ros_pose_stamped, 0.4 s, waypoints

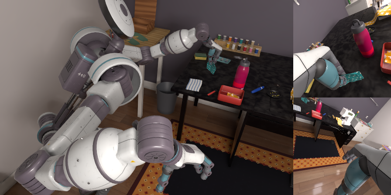R 112 -732 1034, 0 0 -100, 100 0 0, 119, tips 21 -14 152, 30 130 154, 6 130 155. L 895 80 905, 1 1 -100, -100 4 -1, 0, tips 21 -44 153, 25 -65 155, 9 -56 78. Base. Camera -211 -1102 1643, 38 73 -56, 90 -43 5
right_pose: {position: {x: 0.1122, y: -0.7316, z: 1.0336}, orientation: {x: -0.707, y: -0.707, z: 0.001, w: 0.000}}
right_gripper: {position: 0.1190}
right_thumb: {thumb_x: 0.0212, thumb_y: -0.0136, thumb_z: 0.1519}
right_index: {index_x: 0.0300, index_y: 0.1296, index_z: 0.1536}
right_middle: {middle_x: 0.0057, middle_y: 0.1303, middle_z: 0.1545}
left_pose: {position: {x: 0.8948, y: 0.0804, z: 0.9050}, orientation: {x: -0.694, y: 0.720, z: 0.000, w: 0.005}}
left_gripper: {position: 0.0000}
left_thumb: {thumb_x: 0.0213, thumb_y: -0.0445, thumb_z: 0.1534}
left_index: {index_x: 0.0251, index_y: -0.0646, index_z: 0.1551}
left_middle: {middle_x: 0.0086, middle_y: -0.0557, middle_z: 0.0784}
base: {forward: 0.0000, left: 0.0000, turn_left: 0.000}

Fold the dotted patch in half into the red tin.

right_pose: {position: {x: 0.1122, y: -0.7317, z: 1.0335}, orientation: {x: -0.707, y: -0.707, z: 0.000, w: 0.000}}
right_thumb: {thumb_x: 0.0212, thumb_y: -0.0135, thumb_z: 0.1519}
right_index: {index_x: 0.0300, index_y: 0.1295, index_z: 0.1536}
left_pose: {position: {x: 0.8786, y: -0.0324, z: 0.9108}, orientation: {x: -0.555, y: 0.832, z: -0.002, w: 0.004}}
left_thumb: {thumb_x: 0.0222, thumb_y: -0.0535, thumb_z: 0.1509}
left_index: {index_x: 0.0266, index_y: -0.0555, index_z: 0.1521}
left_middle: {middle_x: 0.0085, middle_y: -0.0557, middle_z: 0.0783}
